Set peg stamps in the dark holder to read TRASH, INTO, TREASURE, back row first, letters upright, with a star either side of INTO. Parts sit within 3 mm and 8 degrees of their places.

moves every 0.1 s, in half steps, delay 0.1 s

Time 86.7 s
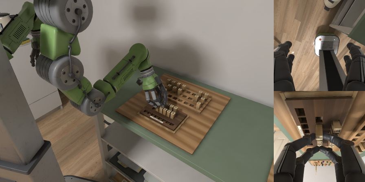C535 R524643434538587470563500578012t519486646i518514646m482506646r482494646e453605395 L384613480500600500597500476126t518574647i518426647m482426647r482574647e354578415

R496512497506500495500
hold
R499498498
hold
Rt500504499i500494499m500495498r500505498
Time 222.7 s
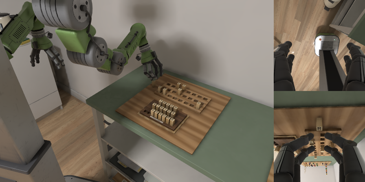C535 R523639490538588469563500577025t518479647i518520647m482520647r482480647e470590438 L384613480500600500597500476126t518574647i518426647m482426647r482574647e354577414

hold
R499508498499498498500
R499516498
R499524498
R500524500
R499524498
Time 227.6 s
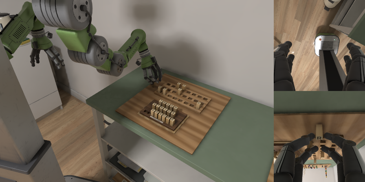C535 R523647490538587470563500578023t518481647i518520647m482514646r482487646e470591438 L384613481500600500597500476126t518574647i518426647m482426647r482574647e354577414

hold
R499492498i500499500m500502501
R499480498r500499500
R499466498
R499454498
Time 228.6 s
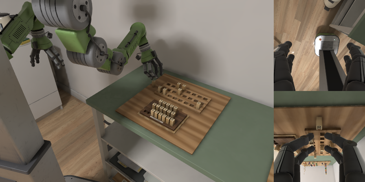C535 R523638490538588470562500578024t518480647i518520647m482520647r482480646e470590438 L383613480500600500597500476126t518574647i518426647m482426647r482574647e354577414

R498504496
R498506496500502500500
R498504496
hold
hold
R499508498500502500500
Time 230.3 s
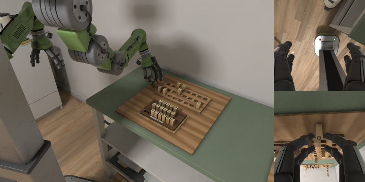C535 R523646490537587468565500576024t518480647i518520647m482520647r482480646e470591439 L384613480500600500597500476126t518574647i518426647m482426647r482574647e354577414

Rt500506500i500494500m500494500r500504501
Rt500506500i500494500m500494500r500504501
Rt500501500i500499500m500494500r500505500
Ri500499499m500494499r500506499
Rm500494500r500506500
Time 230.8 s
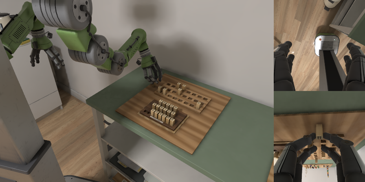C535 R523646490537587468565500576014t518485647i518515648m482510647r482488647e470591439 L383613480500600500597500476126t518574647i518426647m482426647r482574647e354577414

Rm500494500r500506500
Rr500505500
Rt500504499i500496499m500497499r500503499
Rt500507497i500491497m500493496r500507496
Rt500508497i500490496m500492495r500508495
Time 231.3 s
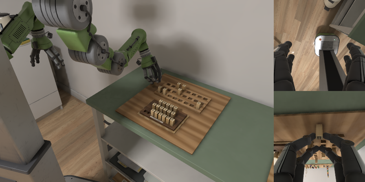C535 R523646490537587468565500576012t518486647i518515647m482505647r482493647e470591439 L384613481500600500597500476126t518574647i518426647m482426647r482574647e354577414

Ri500489496m500492496r500508496
hold
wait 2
R499496498
R499490498
R499486498
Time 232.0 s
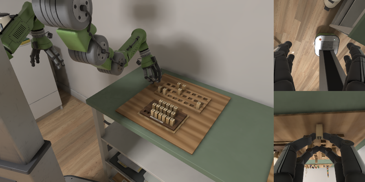C535 R523646490537587468565500576011t518487647i518514647m482505646r482493646e470591439 L384613481500600500597500476126t518574647i518426647m482426647r482574647e354577414

R499484498
R498486496
R499492498500496500500
R499502498499494498500
R499512498
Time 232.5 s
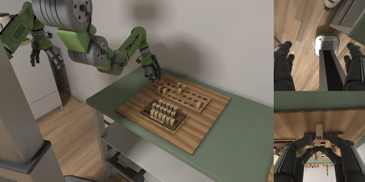C535 R524643490537587469564500577011t518487647i518514647m482505646r482493646e470591439 L384613480500600500597500476126t518574647i518426647m482426647r482574647e354577414

R499514498
R499510498
R499506498
hold
hold
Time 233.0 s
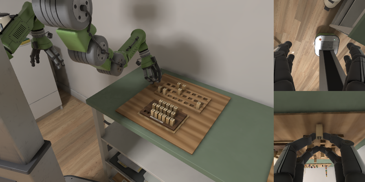C535 R524646490538587469563500578011t518487647i518514647m482505646r482493646e470591438 L384613481500600500597500476126t518574647i518426647m482426647r482574647e354577414

hold
Rt500503499i500495499m500496499r500504499
Rt499500500i500499500m500499500r500501500
Rt500499500i500501500m500501500r500499500
Rt500498500i500502500m500502500r500498500
Rt500498499m500502499r500498499
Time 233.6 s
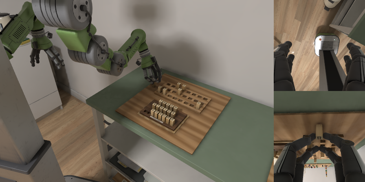C535 R524646490538587469563500578014t518485647i518516647m482506647r482492647e470591438 L384613480500600500597500476126t518574647i518426647m482426647r482574647e354577414

Rt500497500i500503500m500503500r500497500
Rt500494500i500506500m500512500r500490500
Rt500496500i500504499m500512500
Ri500501499
Rm500505500r500496500
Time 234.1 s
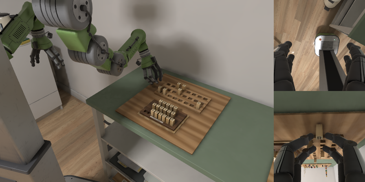C535 R524646490538587469563500578025t518480647i518521647m482517646r482483646e470591438 L384613481500600500597500476126t518574647i518426647m482426647r482574647e354577414

R497492499
R497480499
R499466498
R498456496
R498460496
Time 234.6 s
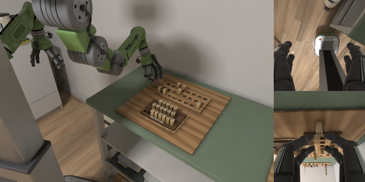C535 R524642490538587469563500578024t518480647i518520646m482520646r482480646e470591438 L384613481500600500597500476126t518574647i518426647m482426647r482574647e354577414

R499476498
hold
hold
hold
R498504496
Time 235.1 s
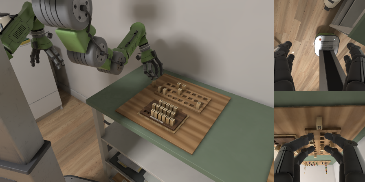C535 R524638490538587469563500578024t518480647i518520646m482520646r482480646e470590439 L384613481500600500597500476126t518574647i518426647m482426647r482574647e354577414

R498506496501500502500
R498504496
R499500498
hold
hold
R500508500
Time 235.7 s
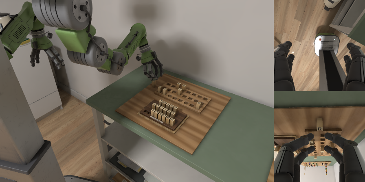C535 R523639490537588469563500578024t518480647i518520646m482520646r482480646e470590438 L384613480500600500597500476126t518574647i518426647m482426647r482574647e354577414

R500518500502498499500
R500524500
R499524498
R499522498
R498520496
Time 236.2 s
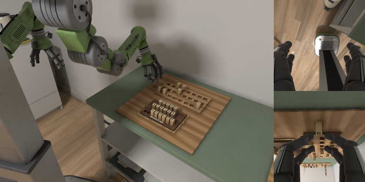C535 R524644491538588470562500578024t518480647i518520646m482520646r482480646e470591438 L384613481500600500597500476126t518574647i518426647m482426647r482574647e354577414

R499512498
hold
hold
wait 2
Rt500503500i500498500m500498500r500502500
Rt500505500i500496500m500496500r500504500
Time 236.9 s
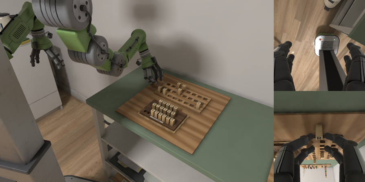C535 R524647490538588470562500578024t518480647i518520646m482520646r482480646e470592438 L384613480500600500597500476126t518574647i518426647m482426647r482574647e354577414

Rt500505500m500496500r500504500
Rt500505500i500496500m500496500r500504500
Rt500505500i500496500m500496500r500504500
Rt500505500i500496500m500496500r500504500
Rt500499500i500501500m500496500r500504500
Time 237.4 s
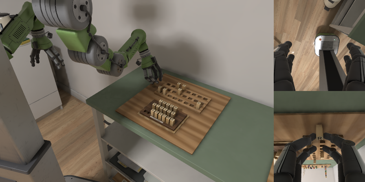C535 R524647491538588470562500578013t518487647i518516647m482514646r482486646e470592438 L384613480500600500597500476126t518574647i518426647m482426647r482574647e354577414

Rm500495500r500504500
Rt500499499r500504500
Rm500495500r500504500
Rm500495500r500505500
Rm500495500r500505500
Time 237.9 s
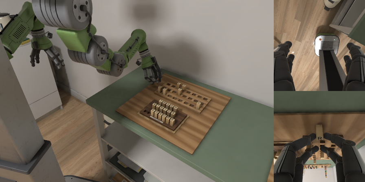C535 R524647491538588470562500578015t518486646i518517647m482508647r482491646e470592438 L384613481500600500597500476126t518574647i518426647m482426647r482574647e354577414

Rt500501499i500498499m500498499r500501499
Rt500505499i500492498m500494497r500506497
Rt500504500i500495500m500497499r500503499
Rt500501500i500499500m500497499r500503499
Rt500504498i500494497m500492497r500508497
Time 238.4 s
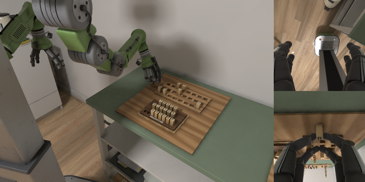C535 R524647491538588470562500578013t518487647i518516647m482506647r482493647e470592438 L384613480500600500597500476126t518574647i518426647m482426647r482574647e354577414

Ri500492496m500491496
Rt500506498m500490496r500510496
Ri500493498
hold
hold
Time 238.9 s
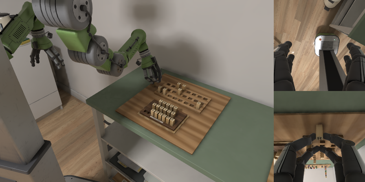C535 R524647490538588470562500578012t518487646i518515646m482505647r482494646e470592438 L384613481500600500597500476126t518574647i518426647m482426647r482574647e354577414

R499496498
R499492498
R499486498
R499484498
R498484496
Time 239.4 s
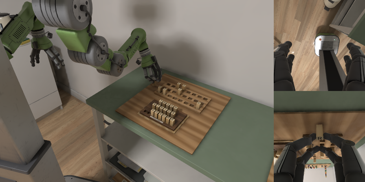C535 R524645491538588471562499578012t518487646i518515646m482505647r482494646e470591438 L384613481500600500597500476126t518574647i518426647m482426647r482574647e354577414

hold
R499496498497502499500
R499506498
R499514498500502500500
R499514498
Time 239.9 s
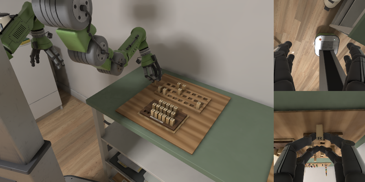C535 R524645490538587469563500578012t518487646i518515646m482505647r482494646e470591439 L384613480500600500597500476126t518574647i518426647m482426647r482574647e354577414

R499508498
R499502498
hold
hold
Rt500504498i500494498m500493497r500507497
Rt500501499i500498499m500498499r500502499
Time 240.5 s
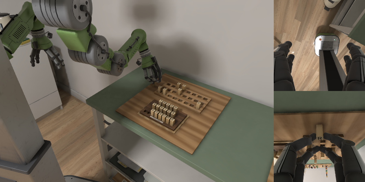C535 R524646490538587469563500577012t518487646i518515646m482505647r482494646e470591438 L384613480500600500597500476126t518574647i518426647m482426647r482574647e354577414

Rt500499500i500501500m500501500r500499500
Rt500499500m500501500r500499500
Rt500498500i500502500m500502500r500498500
Rt500498500i500503500m500502500r500498500
Rt500495500i500506500m500507500r500493500
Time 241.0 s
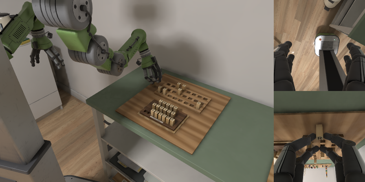C535 R524646490538587469563500577017t518485646i518518646m482508647r482491647e470591438 L384613480500600500597500476126t518574647i518426647m482426647r482574647e354577414

Rt500495500m500512500r500489500
Ri500503500
Ri500499500
Ri500498500
R497488499
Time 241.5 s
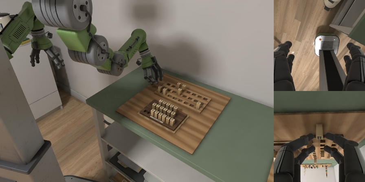C535 R524646490538587469563500577025t518480646i518521646m482519647r482481647e470591438 L384613481500600500597500476126t518574647i518426647m482426647r482574647e354577414

R497474499
R499458498
R498454496
R498468496
R499486498
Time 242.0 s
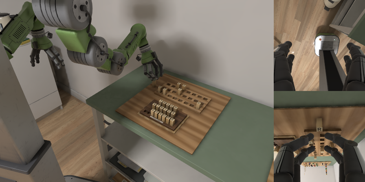C535 R524639490538588470563500578025t518480646i518520646m482520647r482480647e470590438 L384613480500600500597500476126t518574647i518426647m482426647r482574647e354577414

hold
hold
R499504498
R498506496
hold
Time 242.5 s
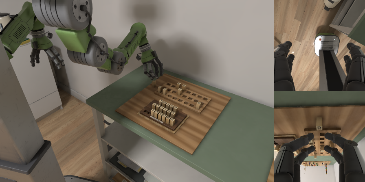C535 R524639490538587469563500578025t518480646i518520646m482520647r482480647e470590439 L384613481500600500597500476126t518574647i518426647m482426647r482574647e354577414

R498500496
hold
hold
R500508500500498500500
R501518502500496500500
R500524500
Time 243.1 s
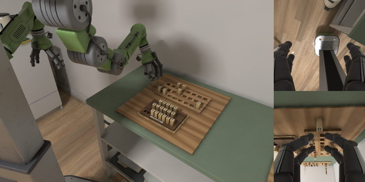C535 R524640490538587469563500578025t518480646i518520646m482520647r482480647e470590438 L384613480500600500597500476126t518574647i518426647m482426647r482574647e354577414

R499524498
R498524496
R499520498
R499512498
hold
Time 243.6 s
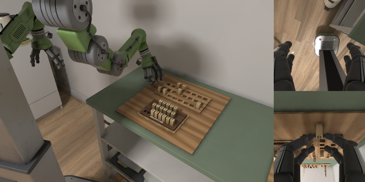C535 R524647490538587470562500579025t518480646i518520646m482520647r482480647e470591438 L384613480500600500597500476126t518574647i518426647m482426647r482574647e354577414

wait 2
Rt500504500i500496500m500494500r500505500
hold
Rt500504500i500496500m500494500r500505500
Rt500504500i500496500m500494500r500506500
Rt500504500i500496500m500494500r500505500
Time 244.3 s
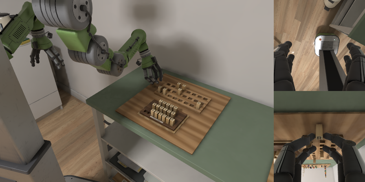C535 R524647490538587470562500579017t518484646i518517646m482514647r482485647e470591438 L384613480500600500597500476126t518574647i518426647m482426647r482574647e354577414

Rt500504500i500496500m500494500r500506500
Rt500499500i500501500m500494500r500506500
Rm500495500r500506500
Rt500502499i500497499m500497499r500502499
Rt500507498i500491497m500493496r500506496
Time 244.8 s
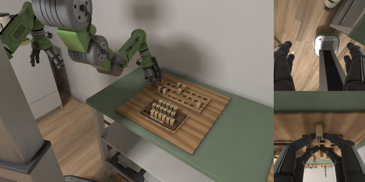C535 R524647490538587470562500579015t518485647i518516647m482507648r482493647e470591438 L383613480500600500597500476126t518574647i518426647m482426647r482574647e354577414

Rt500508498i500489497m500492496r500507496
Rm500493496
hold
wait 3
R499496498
R499490498
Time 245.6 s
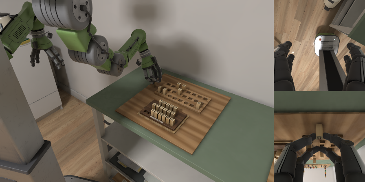C535 R524646490538587470562500579012t518487647i518514647m482505646r482493646e470591438 L384613481500600500597500476126t518574647i518426647m482426647r482574647e354577414

R499484498
R499482498
R497486499
R497492499500502500500
R499502498
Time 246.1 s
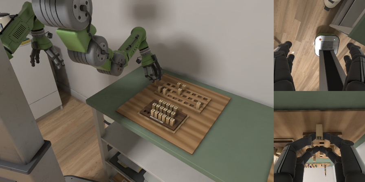C535 R524643491538587470562500579012t518487647i518514647m482505646r482493646e470591438 L384613480500600500597500476126t518574647i518426647m482426647r482574647e354577414

R499512498500502500500
R499516498
R499512498
hold
hold
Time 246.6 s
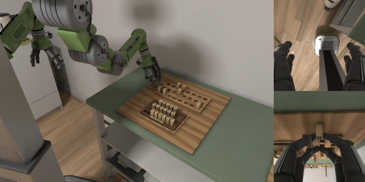C535 R524646491538587469563500578012t518487647i518514647m482505646r482493646e470591439 L384613481500600500597500476126t518574647i518426647m482426647r482574647e354577414

hold
Rt500503499i500495499m500497499r500503499
Rt500501500i500499500m500499500r500501500
Rt500499500i500501500m500501500r500499500
Rt500498500i500501500m500502500r500498500
Rt500498499i500502499m500502499r500498499
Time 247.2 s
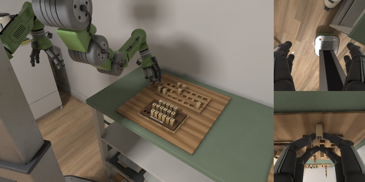C535 R524646491538587470563500578014t518486647i518516647m482506646r482492646e470591438 L384613480500600500597500476126t518574647i518426647m482426647r482574647e354577414

Rt500497500i500503500m500503500r500497500
Rt500494499i500506499m500512500r500490500
Rt500496500i500504500r500490501
Ri500501500
hold
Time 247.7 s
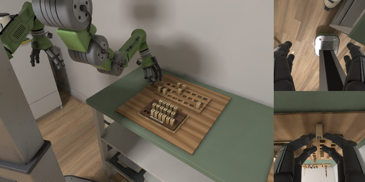C535 R524646491538587470563500578025t518480646i518521647m482517646r482483646e470591438 L384613480500600500597500476126t518574647i518426647m482426647r482574647e354577414

R499492498m500502501r500498500
R499482498
R499468498
R499454498
R496458497
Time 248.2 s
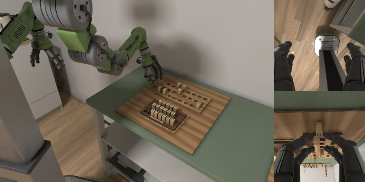C535 R524643491538587470563500578024t518480647i518520647m482520647r482480647e470591438 L384613481500600500597500476126t518574647i518426647m482426647r482574647e354577414

R496478497
R499494498
hold
hold
hold
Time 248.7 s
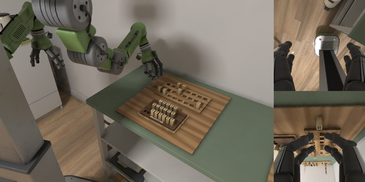C535 R524638491538587470563500578024t518480647i518520647m482520647r482480647e470590439 L383613480500600500597500476126t518574647i518426647m482426647r482574647e354577414

R498502496
R497504495
hold
R499500498
hold
hold
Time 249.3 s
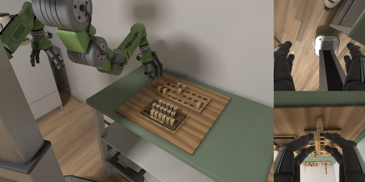C535 R524639490538587470563500578024t518480647i518520647m482520647r482480647e470590438 L384613480500600500597500476126t518574647i518426647m482426647r482574647e354577414

R498508501
R498518501
R498524501
R499524498
R499522498
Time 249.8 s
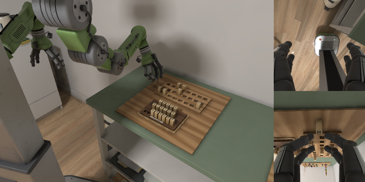C535 R524644491538587469563500578024t518480647i518520647m482520647r482480647e470591439 L384613481500600500597500476126t518574647i518426647m482426647r482574647e354577414

R499518498
R499512498
hold
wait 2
Rt500505500i500494500m500494500r500505500
hold
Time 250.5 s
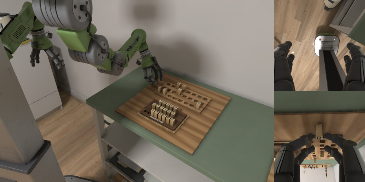C535 R524646491538587469563500578024t518480647i518520647m482520647r482480647e470591439 L384613480500600500597500476126t518574647i518426647m482426647r482574647e354577414

Rt500505500i500494500m500494500r500505500
Rt500505500i500494500m500494500r500505500
Rt500503500i500499500m500494500r500505500
Rt500500499i500499499m500494500r500505500
Rt500499499m500494499r500505500
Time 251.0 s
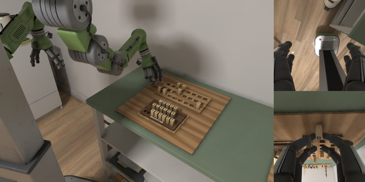C535 R524646491538587470563500578013t518485647i518515648m482510647r482488647e470591439 L384613480500600500597500476126t518574647i518426647m482426647r482574647e354577414

Rm500494500r500505500
Rr500505500
Rt500501500i500497499m500498499r500502499
Rt500505498i500492497m500494496r500506496
Rt500506498i500491497m500492495r500508496
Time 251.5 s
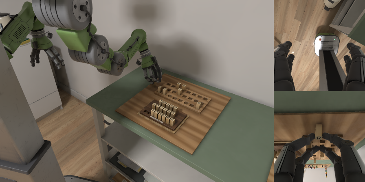C535 R524646491538587470563500578014t518484647i518514647m482506648r482492647e470591439 L384613481500600500597500476126t518574647i518426647m482426647r482574647e354577414

Rt500507498
hold
hold
hold
R499494498t500505498i500491497
R499490498
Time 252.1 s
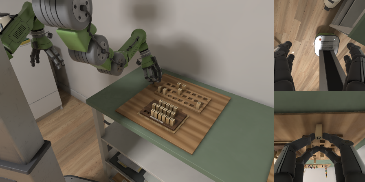C535 R524646491538587469563500578012t518485646i518513647m482505646r482493646e470591439 L384613481500600500597500476126t518574647i518426647m482426647r482574647e354577414

R499484498
R499484498
R499486498
hold
R499500498
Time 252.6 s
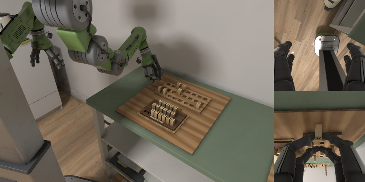C535 R524643491538587470563500578012t518485646i518513647m482505646r482493646e470591439 L384613480500600500597500476126t518574647i518426647m482426647r482574647e354577414

R499510498
R497514499
R497512499
R499506498
hold
